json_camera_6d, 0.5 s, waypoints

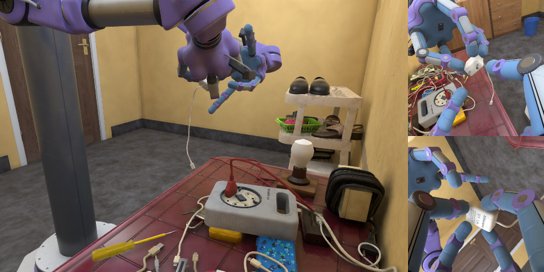R 18 -158 677, 7 22 97, -99 13 4, 39, tips 0 -27 175, 30 -6 176, -5 32 177, -22 0 173. L 59 -174 737, -66 38 -65, -69 -65 32, 49, tips 0 35 179, 146 0 157, 0 -34 179, -144 0 160. Camera 893, 1 -96 -29
{"right": {"position": [0.018, -0.158, 0.677], "rotation": [0.119, 0.967, -0.226, -0.991, 0.131, 0.040], "gripper": 0.039, "thumb": [0.000, -0.027, 0.175], "index": [0.030, -0.006, 0.176], "middle": [-0.005, 0.032, 0.177], "ring": [-0.022, 0.000, 0.173]}, "left": {"position": [0.059, -0.174, 0.737], "rotation": [0.301, -0.657, -0.691, -0.693, -0.648, 0.315], "gripper": 0.049, "thumb": [0.000, 0.035, 0.179], "index": [0.146, 0.000, 0.157], "middle": [0.000, -0.034, 0.179], "ring": [-0.144, 0.000, 0.160]}}

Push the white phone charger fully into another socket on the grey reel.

{"right": {"position": [0.018, -0.158, 0.677], "rotation": [0.119, 0.967, -0.226, -0.991, 0.131, 0.040], "gripper": 0.025, "thumb": [0.000, -0.027, 0.175], "index": [0.022, 0.000, 0.172], "middle": [0.000, 0.023, 0.173], "ring": [-0.022, 0.000, 0.174]}, "left": {"position": [0.027, -0.156, 0.702], "rotation": [0.304, -0.666, -0.682, -0.714, -0.633, 0.300], "gripper": 0.049, "thumb": [0.000, 0.035, 0.179], "index": [0.146, 0.000, 0.158], "middle": [0.000, -0.034, 0.179], "ring": [-0.147, 0.000, 0.157]}}
